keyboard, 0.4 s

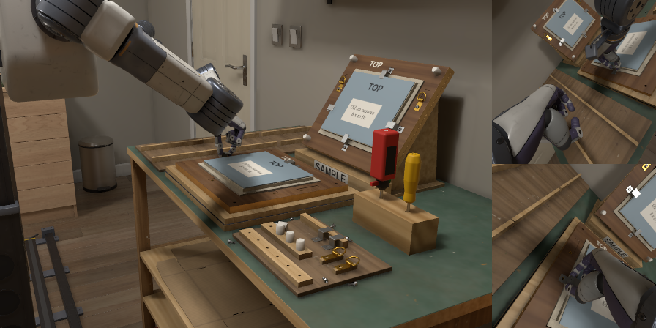R -60 418 1437, -18 98 -12, 88 22 41, 5, tips 15 33 124, 16 61 125, 7 44 69, -10 41 61, -21 40 55. L -216 291 1605, 0 100 0, -100 0 -3, 5, tips 18 -33 106, 18 -61 108, 6 -43 74, -10 -40 66, -22 -39 60. Base. Camera 493, 0 30 95, 100 0 0

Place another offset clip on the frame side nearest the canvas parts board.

R> f3 s3 e1 j1 x5
